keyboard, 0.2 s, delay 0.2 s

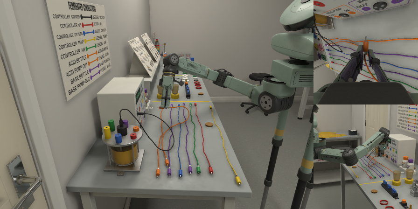R 29 422 1039, -16 87 -47, 10 49 87, 13. Base. Camera 528, -1 37 93, 100 4 0

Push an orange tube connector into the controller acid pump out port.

> a10 f6 s48 k4 j1 x13
